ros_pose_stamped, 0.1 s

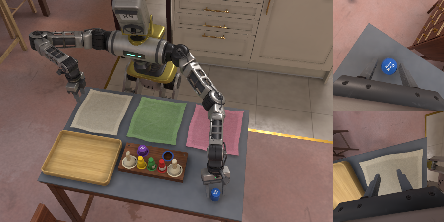R 331 -219 116, 0 0 -100, -99 -11 0, 46. L 593 548 40, 34 17 -93, 45 -89 0, 60. Base. Camera 1197 575 1300, -59 -23 -77, -32 95 -3
right_pose: {position: {x: 0.3306, y: -0.2189, z: 0.1163}, orientation: {x: -0.745, y: 0.667, z: 0.000, w: 0.001}}
right_gripper: {position: 0.0459}
left_pose: {position: {x: 0.5932, y: 0.5477, z: 0.0404}, orientation: {x: -0.955, y: -0.226, z: -0.187, w: 0.043}}
left_gripper: {position: 0.0596}
base: {forward: 0.0000, left: 0.0000, turn_left: 0.000}

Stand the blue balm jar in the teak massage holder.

right_pose: {position: {x: 0.3305, y: -0.2189, z: 0.1165}, orientation: {x: -0.745, y: 0.667, z: 0.000, w: 0.001}}
left_pose: {position: {x: 0.5943, y: 0.5477, z: 0.0364}, orientation: {x: -0.955, y: -0.226, z: -0.187, w: 0.043}}
base: {forward: -0.0001, left: 0.0000, turn_left: 0.000}
